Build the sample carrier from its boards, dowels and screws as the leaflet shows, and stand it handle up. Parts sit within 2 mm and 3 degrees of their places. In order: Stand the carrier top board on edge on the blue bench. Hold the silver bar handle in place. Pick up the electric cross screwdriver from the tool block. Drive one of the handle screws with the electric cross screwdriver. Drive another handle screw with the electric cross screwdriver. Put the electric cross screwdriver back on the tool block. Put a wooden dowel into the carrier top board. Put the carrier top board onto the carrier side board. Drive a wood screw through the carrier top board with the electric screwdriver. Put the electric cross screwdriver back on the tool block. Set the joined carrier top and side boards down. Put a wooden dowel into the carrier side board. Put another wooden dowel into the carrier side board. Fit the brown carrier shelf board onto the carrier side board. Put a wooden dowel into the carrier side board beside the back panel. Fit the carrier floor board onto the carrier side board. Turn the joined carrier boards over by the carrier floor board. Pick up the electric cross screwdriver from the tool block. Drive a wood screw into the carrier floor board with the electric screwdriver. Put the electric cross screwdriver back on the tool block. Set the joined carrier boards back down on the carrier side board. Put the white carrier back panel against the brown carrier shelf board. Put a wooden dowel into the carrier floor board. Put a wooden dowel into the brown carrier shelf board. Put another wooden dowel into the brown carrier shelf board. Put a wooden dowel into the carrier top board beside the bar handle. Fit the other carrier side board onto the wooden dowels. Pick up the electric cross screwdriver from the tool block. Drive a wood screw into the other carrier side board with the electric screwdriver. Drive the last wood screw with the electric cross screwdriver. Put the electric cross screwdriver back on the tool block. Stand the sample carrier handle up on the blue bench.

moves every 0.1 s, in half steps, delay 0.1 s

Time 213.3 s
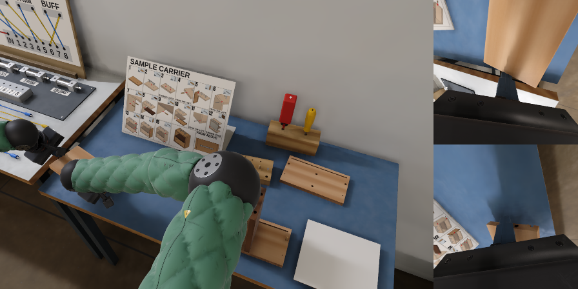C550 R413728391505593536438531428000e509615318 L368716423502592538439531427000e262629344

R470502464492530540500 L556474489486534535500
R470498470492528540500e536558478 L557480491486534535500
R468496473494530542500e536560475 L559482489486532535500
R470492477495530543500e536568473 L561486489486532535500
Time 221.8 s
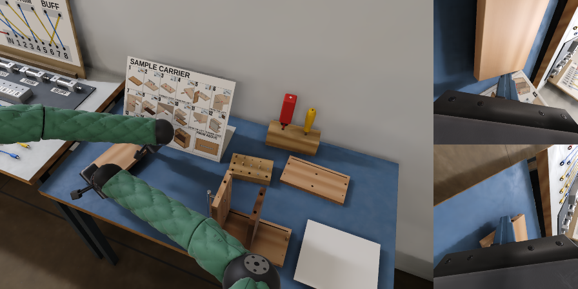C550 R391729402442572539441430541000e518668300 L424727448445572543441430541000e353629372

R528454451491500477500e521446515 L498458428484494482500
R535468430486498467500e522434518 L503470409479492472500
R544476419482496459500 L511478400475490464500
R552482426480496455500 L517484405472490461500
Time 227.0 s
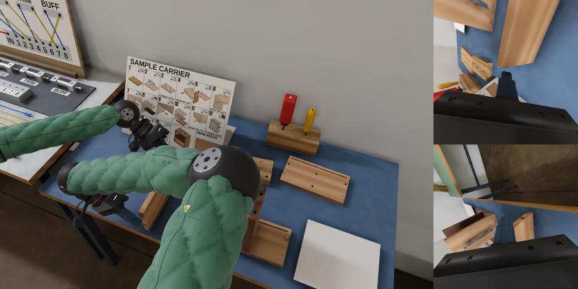C550 R444710355567570476434571525000e505602319 L466709416567570476434571525000e320654364

R523426460511502530500 L434472458530488504500
R535438451517502543500 L416496445537486505500
R536448447519502549500 L417500444539486506500
R542452447520504554500e649488400 L417508441536486507500
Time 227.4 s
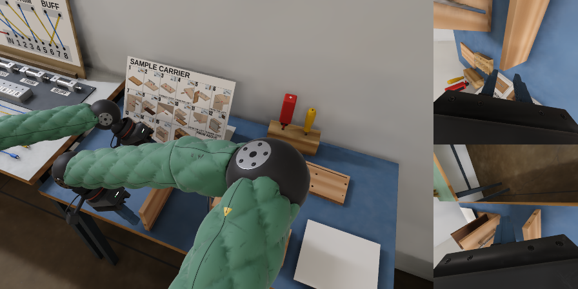C550 R449695347549586482420552531000e530594305 L452703408566575498430562534036e297646360

R539454450519504552500e635486394 L421508442535488505500
R535454451519502549500e629502386 L421508445535488505500
R535452451520502551500e632522370 L420510443537488505500
R528462461515502541500e601530391 L421506442539486506500
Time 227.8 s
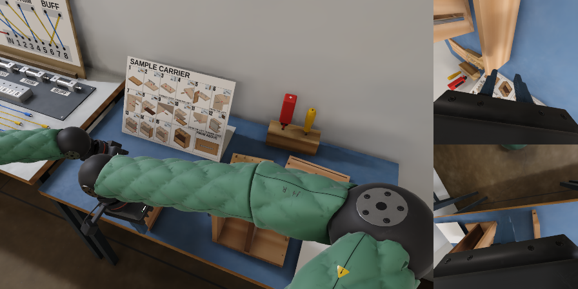C550 R456686337514599495408515537000e559592280 L435705397562575524424549541036e278644351

R517478480e548518446 L423506439543484507500
R504494493501500506500 L425508437548482508500
L428510437552482507500
L436508436552482507500
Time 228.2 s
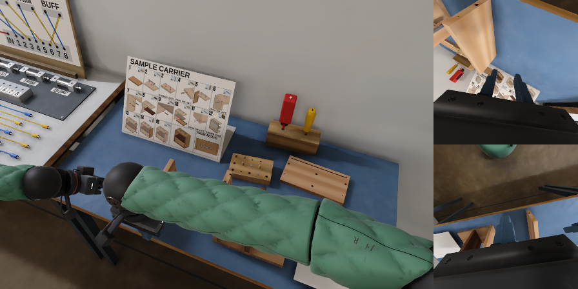C550 R459682333500600500407500538000e565594273 L419707384553566553416531545036e265651340

L442508423556480508500
L455508416558478509500
L477514405553480508500
L506518409543484505500
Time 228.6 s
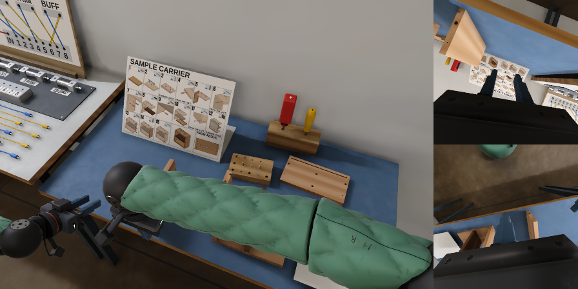C550 R459682333500600500407500538000e565594273 L408709368541542581409510541036e263665332

L548522423530488504500
L582522446517492504500
L603520467509496502500e620582525
R501498498 L609518482e617566525
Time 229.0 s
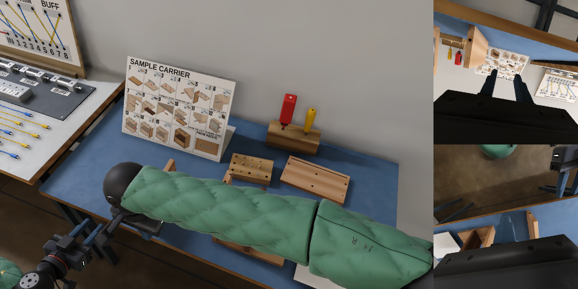C550 R459682333500600500407500538000e565594273 L418713354534527590406501535036e281685333

L613518490e619558523
L598522501e602544518
L576530519
L548534530
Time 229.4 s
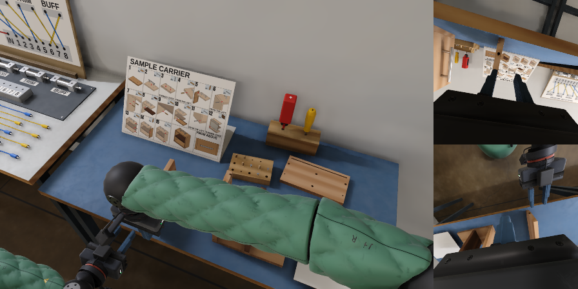C550 R459682333500600500407500538000e565594273 L440718354534526591406500535036e302694336

L519522521
hold
L498498499
hold
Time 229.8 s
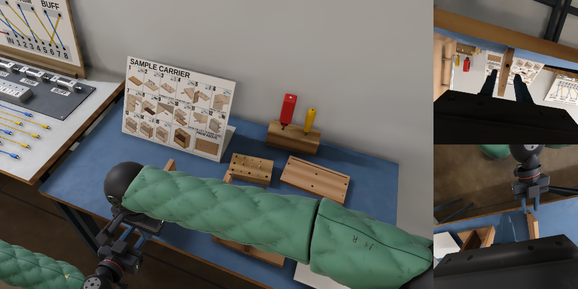C550 R459682333500600500407500538000e565594273 L444722358534526591406500535036e304695336

hold
hold
L501496498
L501496498
hold
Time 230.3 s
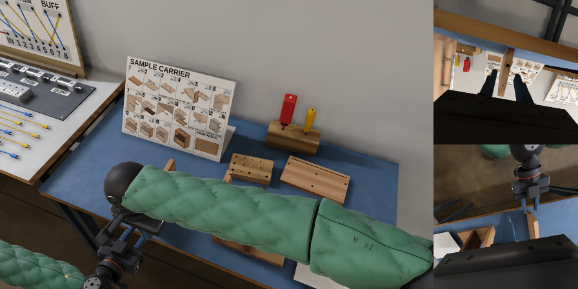C550 R459682333500600500407500538000e565594273 L445722358534526590406500535036e304695337

hold
L504504514
L509510533
L516514553
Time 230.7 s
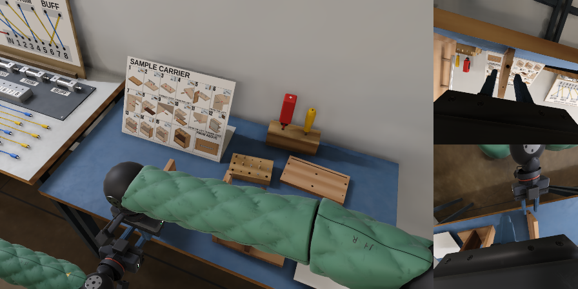C550 R459682333500600500407500538000e565594273 L446723361534526590406500535036e305695337

L523516563
L526516569
L524514565e525488520
L517508545
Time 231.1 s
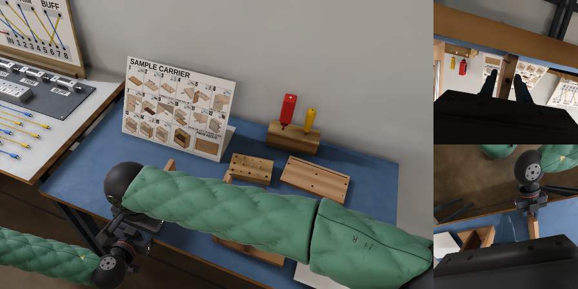C550 R459682333500600500407500538000e565594273 L451727375534526591406500535036e309693340

L511504527
L505500509
hold
hold
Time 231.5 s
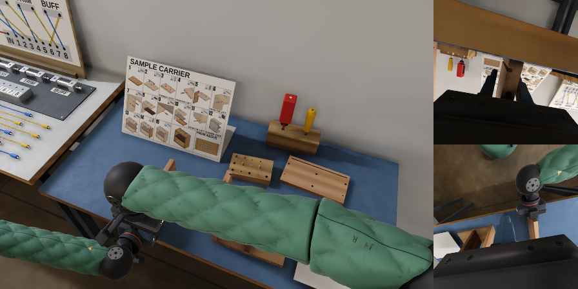C550 R459682333500600500407500538000e565594273 L452728379534526590406500535036e310693341

L498498499502502501464
hold
L498496499500500500500
hold
hold
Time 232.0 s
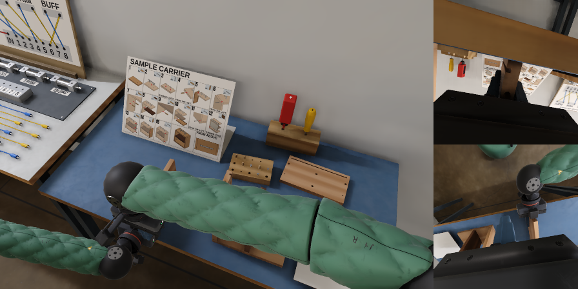C550 R459682333500600500407500538000e565594273 L452728379534526590406500535016e310692341

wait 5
L500496497
hold
hold
R500486497 L500468497
R500474497 L500438497
R500466497 L498414499
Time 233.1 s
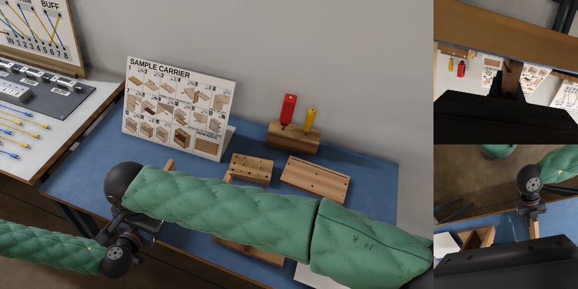C550 R459681333500600500407500538000e565593273 L452724379534526590406500535016e309691342

R500466497 L498408496
R498466499 L500392497e504462527
R500468497 L500388500e507458529
R500468497 L500382500e507458529
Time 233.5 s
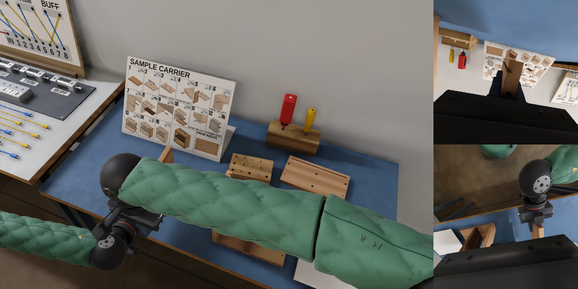C550 R459674333500600500407500538000e565590272 L452705378534527590407500536016e309683347

R500470497 L500384497e510460529
R498480499 L500386497
L501384498
L500384497
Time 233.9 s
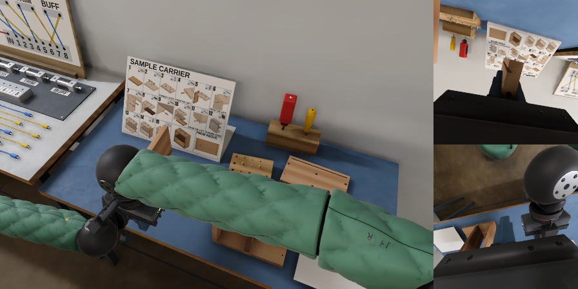C550 R459670333500600500407500538000e565588271 L452682379534527590406500535016e310675353

R500498497 L500402497
L500442497
L500480497
hold
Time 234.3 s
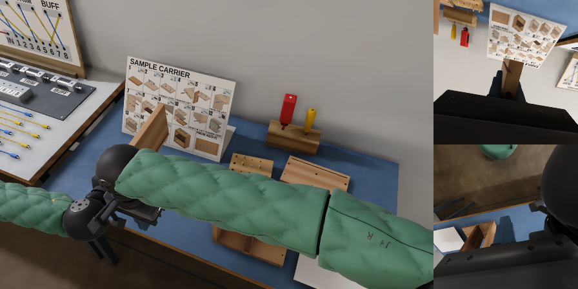C550 R459670333500600500407500538000e565588271 L452667378534527590406500535016e312670356

hold
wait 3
R497496497 L500496497503500500500
hold
hold
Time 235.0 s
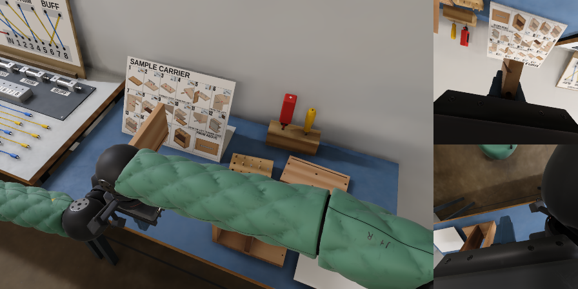C550 R459670333500600500407500538000e565588271 L452666378534526590406500535016e312670356

R500498497 L500496497501500498500
hold
B501499500
B504496500
B508492500
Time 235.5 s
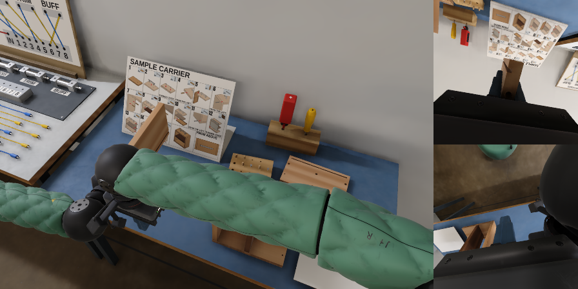C550 R460669333500600500407500538000e566588271 L452666379534525590406500535016e313670356

B513487500
B517483500
B521479500
B524476500
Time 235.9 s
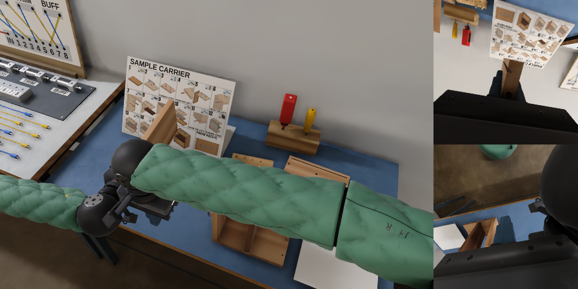C550 R467670337500600500407500538000e572588274 L460667382534526590406500535016e319670359

B527473500
B530470500
B531469500
B532468500
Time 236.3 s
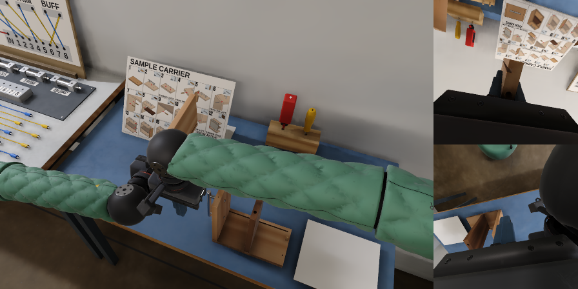C550 R482670343500600500407500538000e586588280 L475666388534526590406500535016e333670364

B533468500
B532468500
B531469500
B529471500
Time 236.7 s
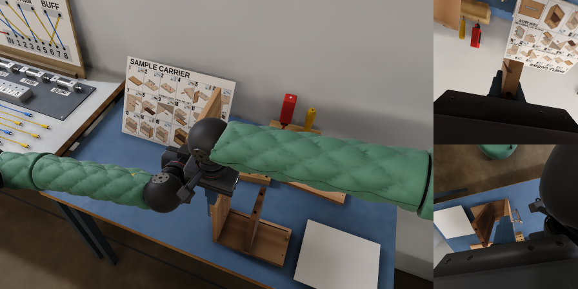C550 R502670351500600500407500538000e607588289 L494667396534526590406500535016e354670373

B527474500
B523477500
B520480500
B516484500
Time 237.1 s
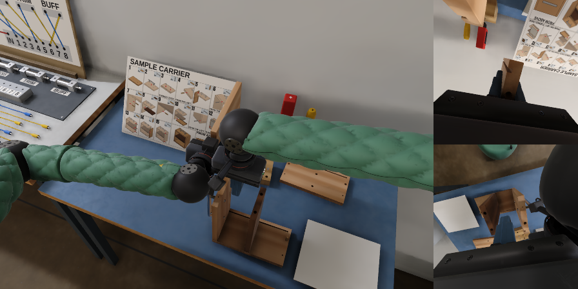C550 R514670356500600500407500538000e618588293 L506667401534526590406500535016e364670378

B512488500
B507493500
hold
hold
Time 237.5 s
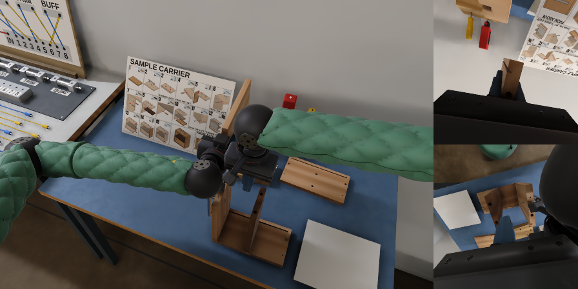C550 R519670358500600500407500538000e625587296 L512667404534526590406500535016e371670381

R510490506500488500500
R528482516500476500500
R539480522500470500500
R539480522500468500500
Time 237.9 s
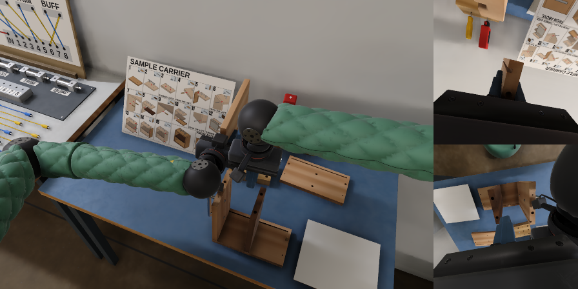C550 R523667361500600500403500525000e627588293 L511666404534526590406500535016e371670381

R537482521500468500500
R533482520500470500500
R533484520500470500500e509504489
R533488520500470500500e508504491
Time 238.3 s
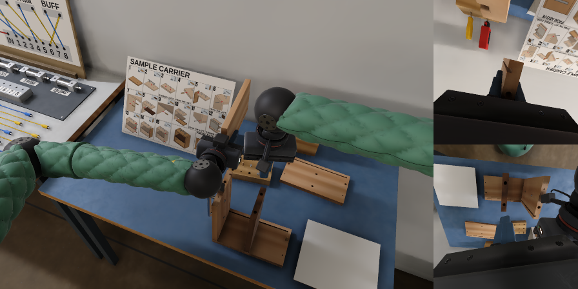C550 R530664365500600500400500505000e629588291 L511667404534526590406500535016e371670381

R536492519501470498500e505506494
R537494521501468498500
R535496521500468500500
R535498521500468500500 L498494499498502499500
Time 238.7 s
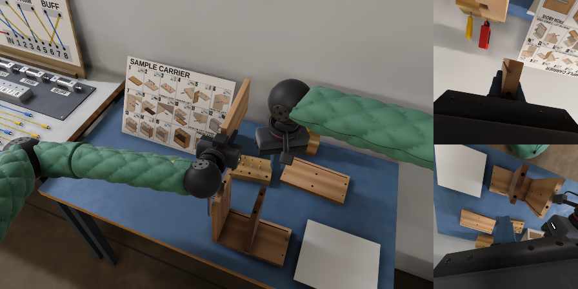C550 R539663371500600500402500479000e631588287 L511666404534526590406500535016e371670381

R533502520500470500500 L500478503478510492500
R536504519500470500500 L499458507457520485500
R534506518501470498500 L499444507449528481500
R535506521501470498500e502510501 L496442507447528479500
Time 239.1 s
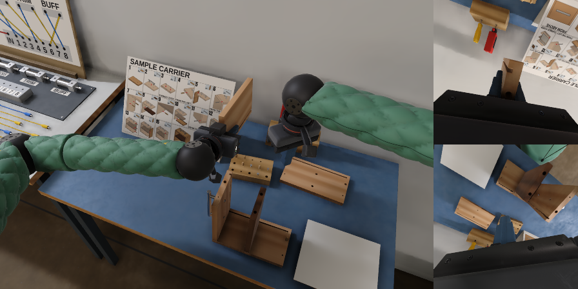C550 R546664375500600500409500458000e633591285 L512661405547544577412517544016e365664381

R535508521500468500500 L498440506447528479500
R535510521500468500500 L498436506444528479500
R536514519500470500500 L499438504444526479500
R536518519500470500500 L500434503444526479500
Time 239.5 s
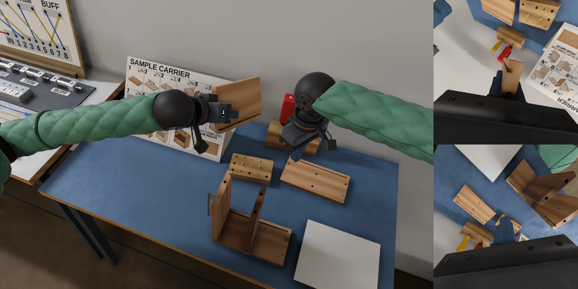C550 R554667380500600499421500439000e634593284 L512649406567561544426547547016e356655382

R536520519500470500500 L501432496444522479500
R534522518501470498500 L505430488444516482500
R536524519503470500500e495520512 L512428473441504487500
R536528519502470501500e495520512 L523430457439492496500
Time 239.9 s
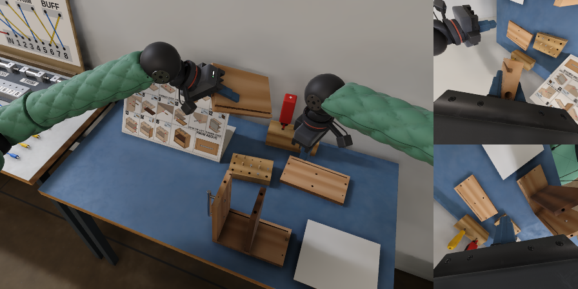C550 R561672385500600500436500423000e634596283 L513636404577563509437572529016e356650383

R536530519500470500500e497520510 L533436439444480505500
R534528515501472498500 L538446433453472513500
R521516509501482498500 L525466451471480510500
hold
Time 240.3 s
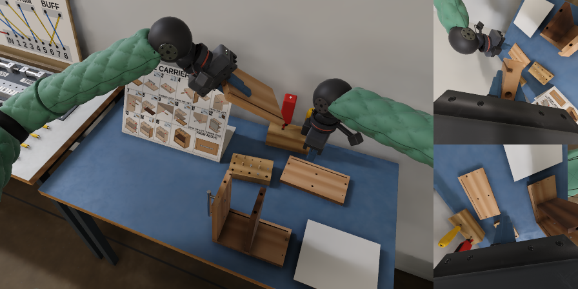C550 R568678389500600500452500412000e635599284 L519626393572569499431572494016e367645389

hold
R496496499500500500500
hold
hold
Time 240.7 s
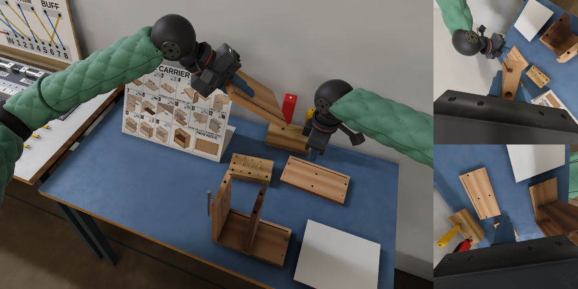C550 R567678389500600500452500412000e635599283 L519626393573569498431572493016e367645389

hold
hold
R500496497 L501496496
L503496497
